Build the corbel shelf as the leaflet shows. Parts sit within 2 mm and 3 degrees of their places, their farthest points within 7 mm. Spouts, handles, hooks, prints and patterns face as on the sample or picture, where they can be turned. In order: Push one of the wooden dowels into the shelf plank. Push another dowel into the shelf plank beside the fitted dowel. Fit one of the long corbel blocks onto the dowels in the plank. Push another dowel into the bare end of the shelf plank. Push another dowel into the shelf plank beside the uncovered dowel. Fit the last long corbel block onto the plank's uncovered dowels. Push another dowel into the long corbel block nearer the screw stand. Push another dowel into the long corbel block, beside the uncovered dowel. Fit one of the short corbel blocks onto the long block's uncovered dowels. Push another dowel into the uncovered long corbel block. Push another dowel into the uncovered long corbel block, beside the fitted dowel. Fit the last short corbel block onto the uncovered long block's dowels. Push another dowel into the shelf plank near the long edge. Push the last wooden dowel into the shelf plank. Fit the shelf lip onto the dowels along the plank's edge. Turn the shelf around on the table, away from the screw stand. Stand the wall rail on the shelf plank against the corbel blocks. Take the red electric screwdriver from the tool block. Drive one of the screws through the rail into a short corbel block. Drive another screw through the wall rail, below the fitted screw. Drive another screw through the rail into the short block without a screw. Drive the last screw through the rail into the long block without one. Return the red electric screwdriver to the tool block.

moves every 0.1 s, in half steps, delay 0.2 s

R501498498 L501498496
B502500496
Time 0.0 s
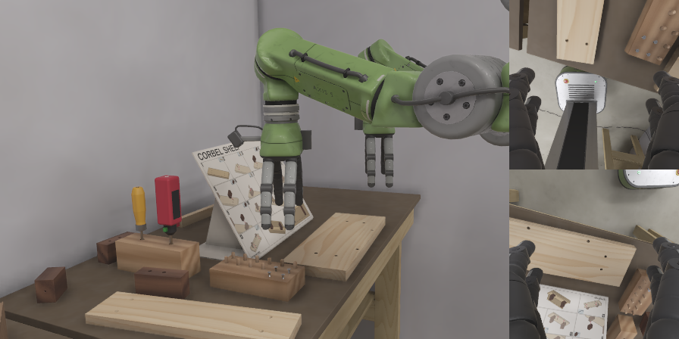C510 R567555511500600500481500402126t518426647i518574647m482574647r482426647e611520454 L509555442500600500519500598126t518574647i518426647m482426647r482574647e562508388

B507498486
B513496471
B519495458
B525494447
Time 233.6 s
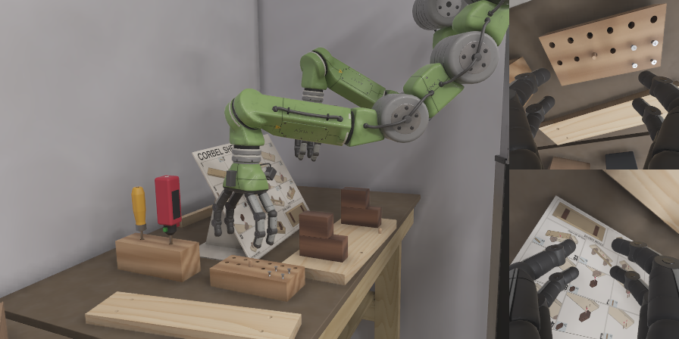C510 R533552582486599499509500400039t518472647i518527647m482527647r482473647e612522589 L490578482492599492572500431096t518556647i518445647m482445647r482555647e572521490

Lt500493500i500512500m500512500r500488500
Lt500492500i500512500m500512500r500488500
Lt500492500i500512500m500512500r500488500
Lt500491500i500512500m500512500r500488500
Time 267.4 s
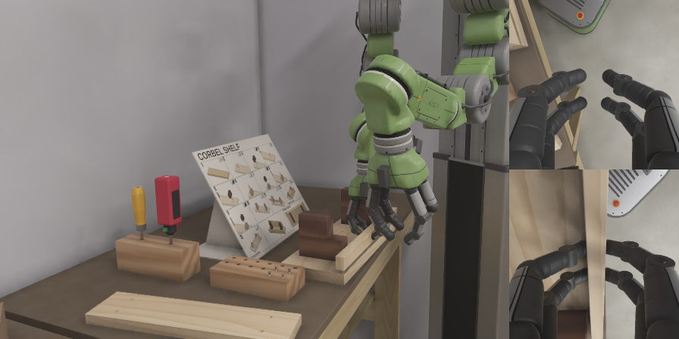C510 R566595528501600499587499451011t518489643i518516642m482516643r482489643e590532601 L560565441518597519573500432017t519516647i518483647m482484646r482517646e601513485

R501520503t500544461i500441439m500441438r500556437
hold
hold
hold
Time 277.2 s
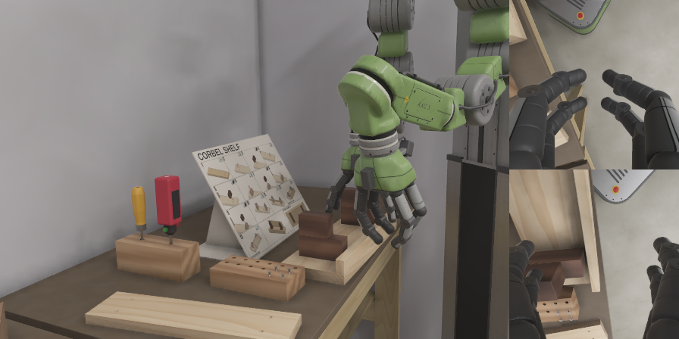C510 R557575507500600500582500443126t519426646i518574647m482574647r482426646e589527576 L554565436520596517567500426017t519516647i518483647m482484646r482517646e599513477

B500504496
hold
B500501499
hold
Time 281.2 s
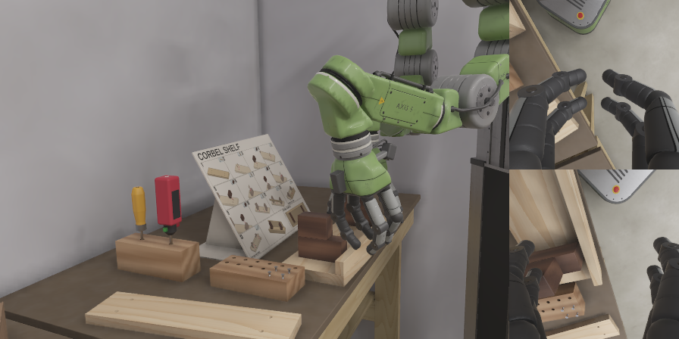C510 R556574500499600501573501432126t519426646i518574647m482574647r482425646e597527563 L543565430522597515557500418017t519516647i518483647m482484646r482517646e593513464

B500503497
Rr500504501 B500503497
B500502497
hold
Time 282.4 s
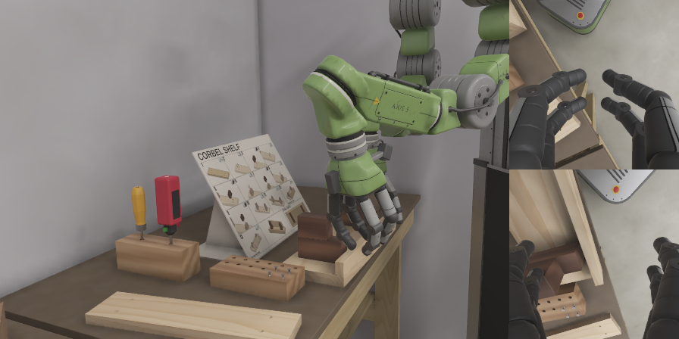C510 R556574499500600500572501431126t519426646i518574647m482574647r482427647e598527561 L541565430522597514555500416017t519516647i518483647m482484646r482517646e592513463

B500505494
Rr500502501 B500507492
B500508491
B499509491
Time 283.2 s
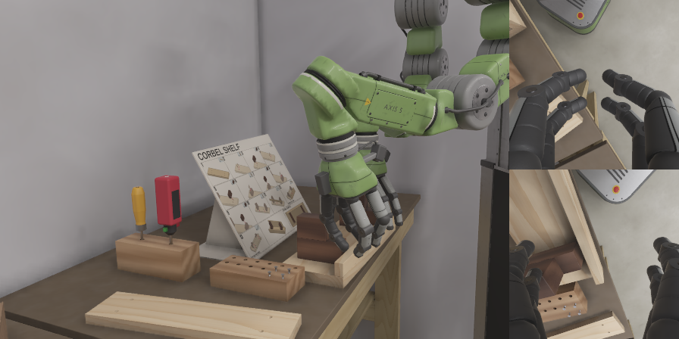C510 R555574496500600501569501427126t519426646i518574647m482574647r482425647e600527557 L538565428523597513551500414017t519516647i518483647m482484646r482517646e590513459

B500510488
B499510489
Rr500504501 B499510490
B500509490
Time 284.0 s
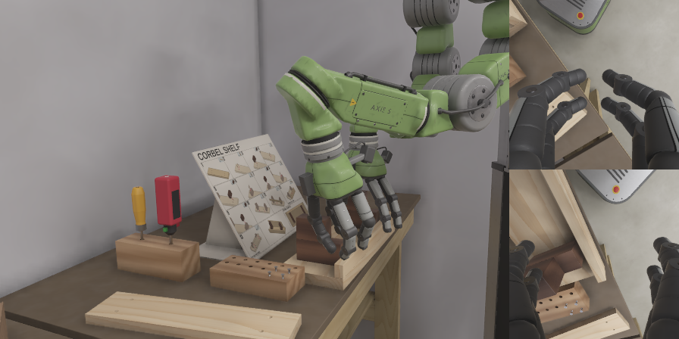C510 R554574493500600501564501423126t519426646i518574647m482574647r482426646e603527551 L532565426523597512545500411017t519516647i518483647m482484646r482517646e586513453

B500503497
B500502498
Rr500504502
B500501499
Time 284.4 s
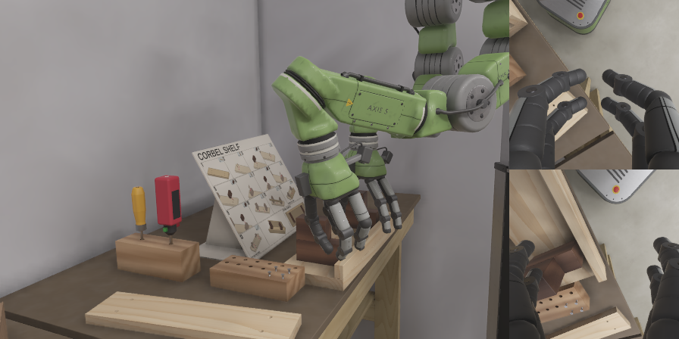C510 R554574492500600501563501422126t519426646i518574647m482574647r482426646e603527549 L531565425524597511544500410017t519516647i518483647m482484646r482517646e585513452

B500502497
B500504495
B500505494
Rr500502501 B500507493
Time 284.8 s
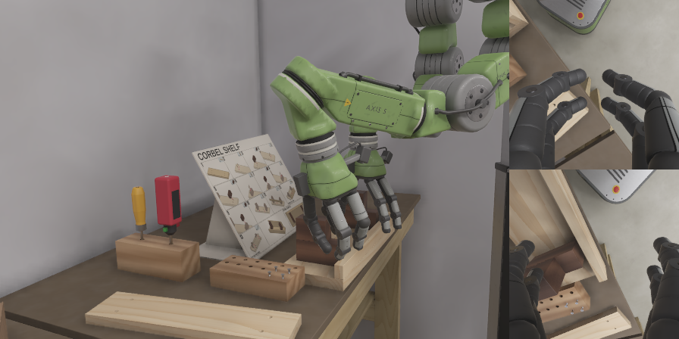C510 R554574492500600500563501422126t519426646i518574647m482574647r482427647e604527549 L531565425524597511544500410017t519516647i518483647m482484646r482517646e585513452

B499508492
B499508491
B499509490
B500510489
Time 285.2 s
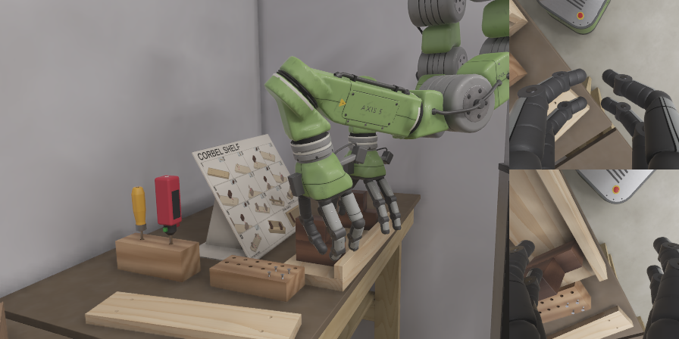C510 R553574491500600501561501420126t519426646i518574647m482574647r482426647e604527547 L529565425524597511542500409017t519516647i518483647m482484646r482517646e584513450

B500510488
B500510488
Rr500505502 B499511489
B499510489
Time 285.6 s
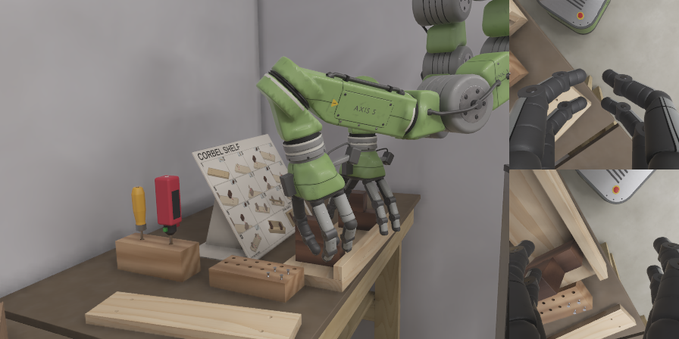C510 R553574489500600501558501418126t519426646i518574647m482574647r482425646e605527543 L526565424524597510538500408017t519516647i518483647m482484646r482517646e581513447

B500510489
Rr500506502 B500509490
B499508491
B499507491
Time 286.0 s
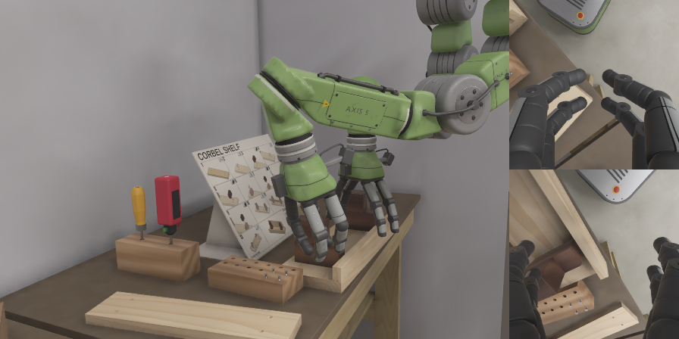C510 R552574487500600501555501416126t519426646i518574647m482574647r482425646e607527540 L523565423524597509535500406017t519516647i518483647m482484646r482517646e579513445

Rr500506502 B500507492
Rr500506502 B500506494
B500504496
Rr500507502
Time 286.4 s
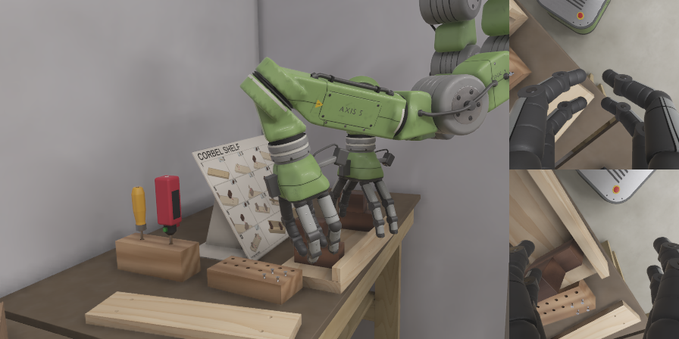C510 R551574486500600501553501415126t519426646i518574647m482574647r482425646e607527537 L520565423525597508533500406017t519516647i518483647m482484646r482517646e578513443

B500501498
B499506493
B499517481
B499530467
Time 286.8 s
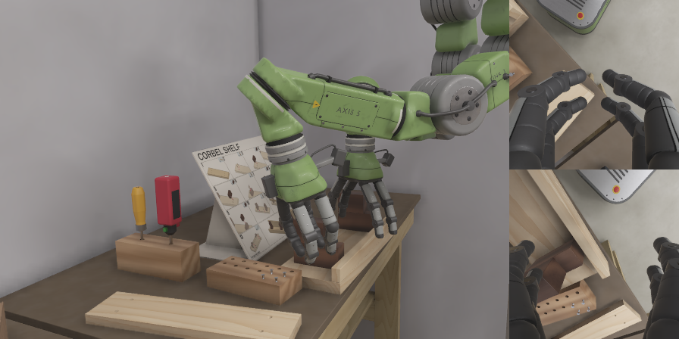C510 R551574486500600501552501415126t519426646i518574647m482574647r482427646e607527536 L520565423525597508532500405017t519516647i518483647m482484646r482517646e577513442

R500500489500498500500r500503502 B499540455
B499547448
B500550445
B500549446
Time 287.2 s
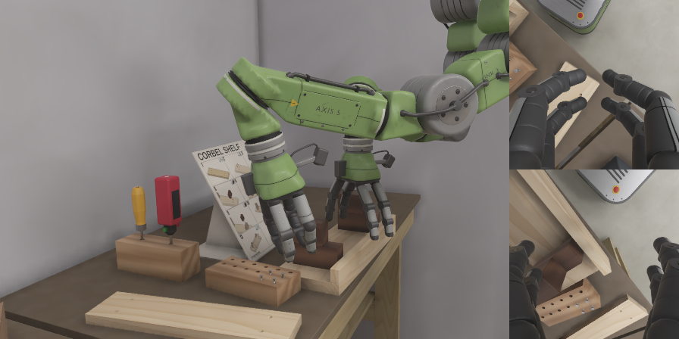C510 R549574482500600500543500410126t519426646i518574647m482574647r482425646e609527527 L511565422525597505522499402017t519516647i518483647m482484646r482517646e570513436

R499502504 B499543452
B499534461
B500522474
B500510489
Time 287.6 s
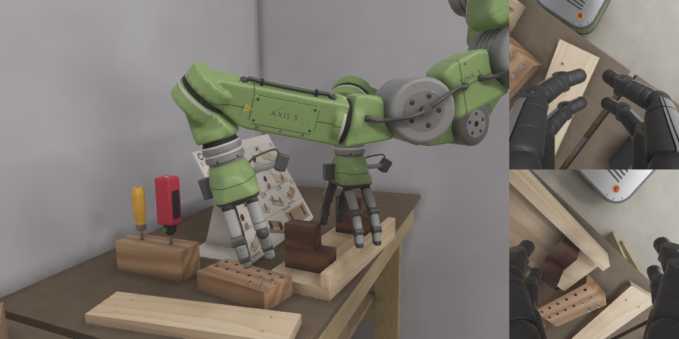C510 R542574473500600501528501404126t519426646i518574647m482574647r482425646e610527509 L496566420526596502506500400017t519516647i518483647m482484646r482517646e557513426

Rr500507502
hold
hold
Rr500497499
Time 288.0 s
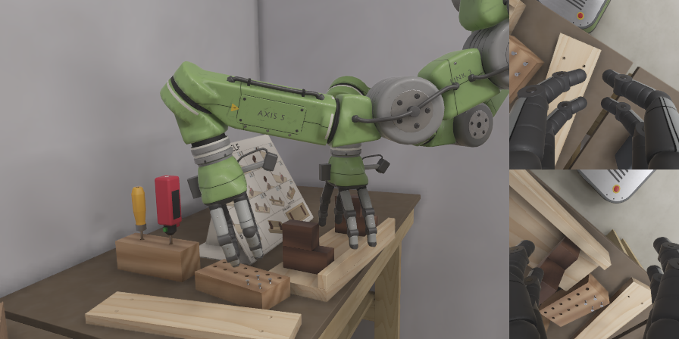C510 R541574473500600500526501403126t519426646i518574647m482574647r482429648e610527504 L493565421526597500503500400017t519516647i518483647m482484646r482517646e553513423

Rr500495499
Rr500495498
hold
hold
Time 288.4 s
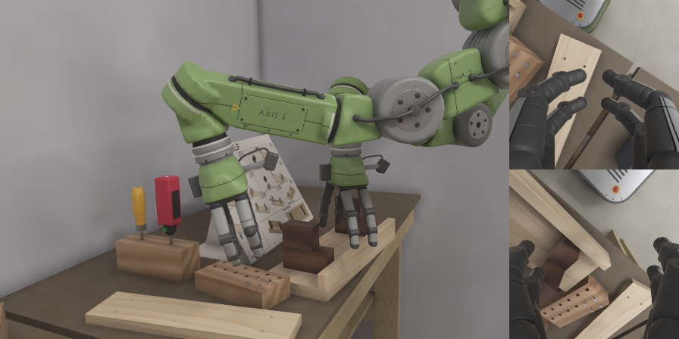C510 R541575473500600500526500404126t519426646i518574647m482574647r482428647e610527504 L493565421526597501503500400017t519516647i518483647m482484646r482517646e553513423

hold
R500494511503506499500 Lt500505500i500495500m500495500r500505500
R495486519505512498500 Lt500511500i500490500m500489500r500510500
R488476536508520495500 Lt500516500i500485500m500484500r500515500
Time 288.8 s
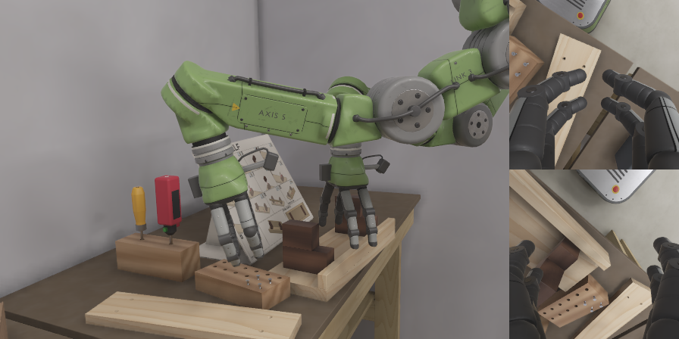C510 R541574473500600500526500403126t519426646i518574647m482574647r482427647e610527504 L493565421526597501503500400017t519516647i518483647m482484646r482517646e553513423

R483468556511532494500 Lt500518500i500482500m500481500r500518500
R482462575511546494500 Lt500518500i500481500m500481500r500519500
R484460586511556494500 Lt500518500i500480500m500481500r500520500
R493468587506560496500 Lt500518500i500480500m500481500r500520500
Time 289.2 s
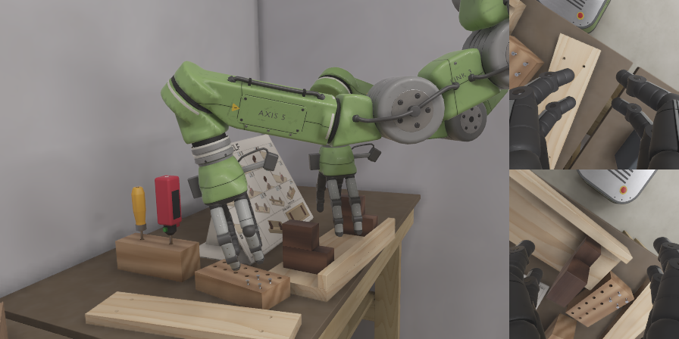C510 R539570481504600505511505401126t519426646i518574647m482574647r482426646e607524504 L493565421526597501503500400046t519532647i518470647m482470646r482530647e553513423

R500478579497564501500 Lt500518500i500481499m500481500r500519500
R503488570492566503500 Lt500518500i500481499m500481500r500519500
R504496563490566503500 Lt500514500i500485500m500485500r500515500
R501502558493564502500 Li500490500
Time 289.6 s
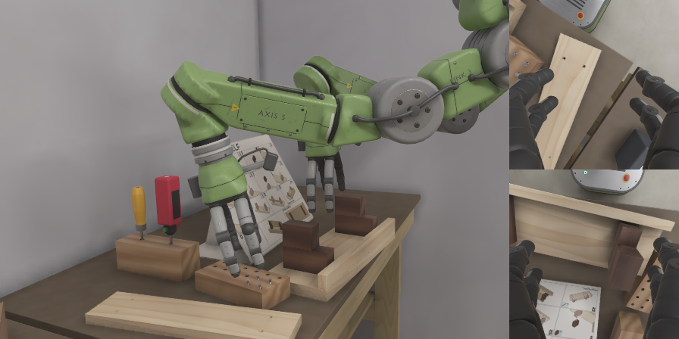C510 R536563500509600503461507408126t519426646i518574647m482574647r482426646e604520508 L493565421526597501503500400097t519557647i518444647m482444647r482556647e553513423

R498506557494564498500 Li500496500
R495512558498564495500
R494518562501564492500
R497526565505564487500
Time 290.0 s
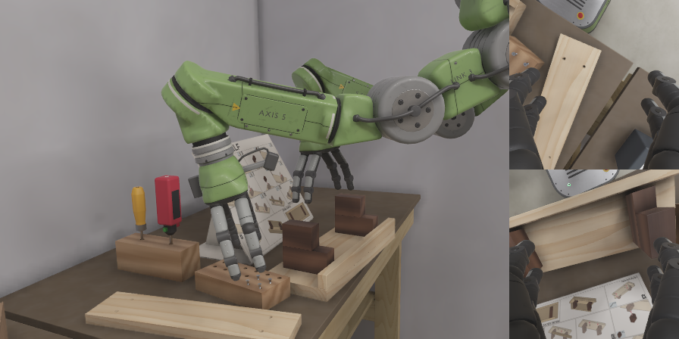C510 R536564513508599493422502438126t519426646i518574647m482574647r482426646e605523512 L493565421526597501503500400120t519568647i518432647m482432647r482568647e553513423

R505536566509562482500
R514546563514562480500
R525554559515560482500
R538554551515562489500
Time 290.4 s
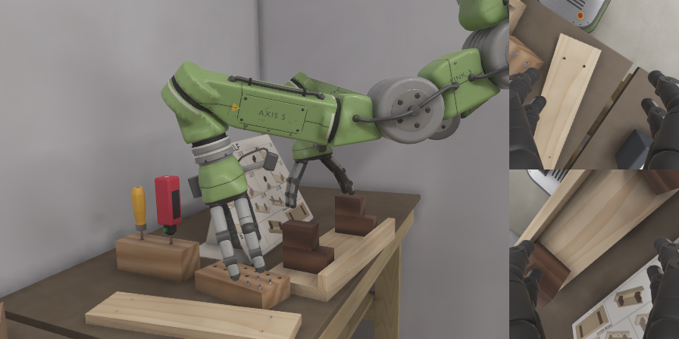C510 R536571527516598492403514481126t519426646i518574647m482574647r482426646e600524516 L493565421526597501503500400120t519568647i518432647m482432647r482568647e553513423

R552550539513562494500
R555540525509556499500
R551528513507546503500
R538516506505534504500
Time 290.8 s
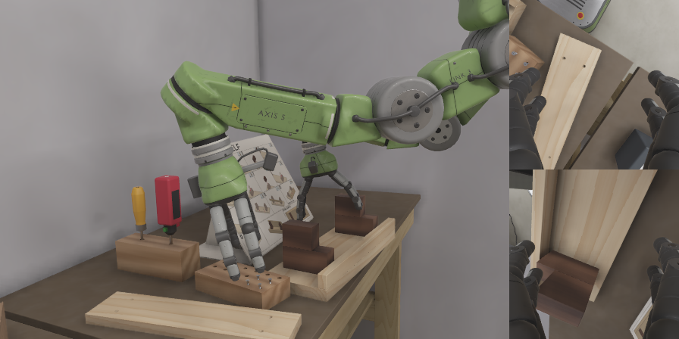C510 R544582537521597492407522528126t519426646i518574647m482574647r482426646e603531518 L493565421526597501503500400120t519568647i518432647m482432647r482568647e554513423

R525510501501522503500
R511504500
Re508466497
Re505466498
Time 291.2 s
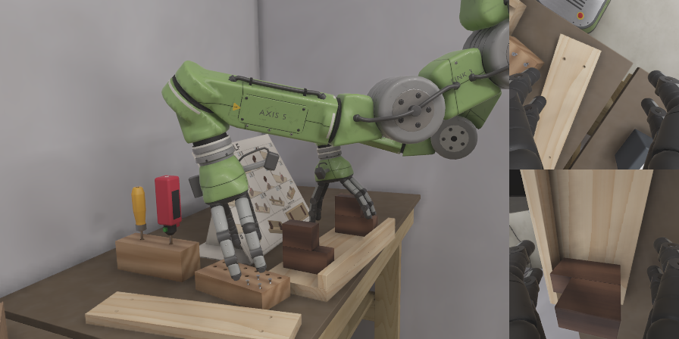C510 R551585538517598490415519548126t519426646i518574647m482574647r482426646e611535516 L493565421526597501503500400120t519568647i518432647m482432647r482568647e553513423

R502498501
hold
Rt500495498i500504498m500505498r500495498
Rt500486493i500514493m500514493r500485493
Rt500478485i500523486m500523486r500477486
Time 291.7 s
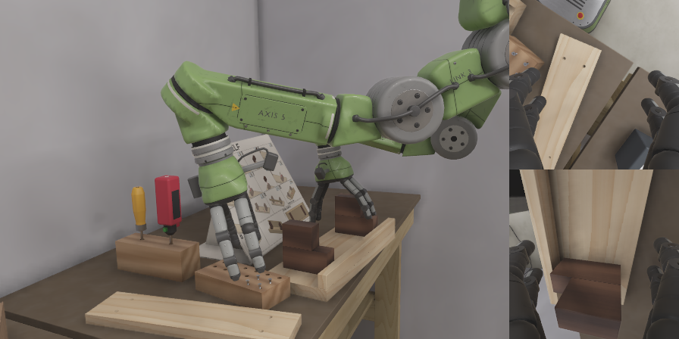C510 R551586538517598490415520549126t519426646i518574647m482574647r482426646e612535516 L493565421526597501503500400120t519568647i518432647m482432647r482568647e553513423

Rt499478483i500524484m500523484r500476484
Rm500517487
hold
Rt500498498
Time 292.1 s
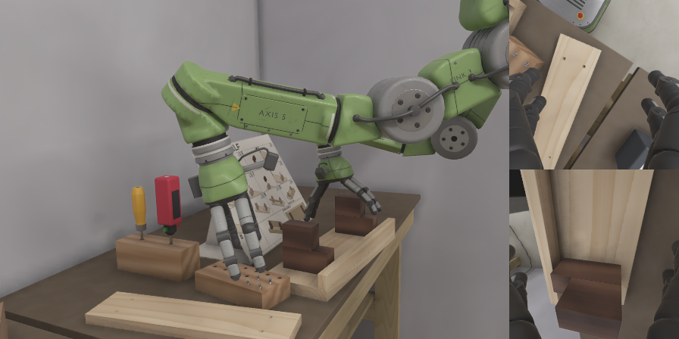C510 R551586538517598490415520549126t519406633i518593636m482593636r482407636e612535516 L493565421526597501503500400120t519568647i518432647m482432647r482568647e553513423

hold
R501500498t500503502i500498501m500497502r500503501
R497500490t500505504i500495503m500494504r500505503
R493498480501502503500t500505504i500495503r500506503
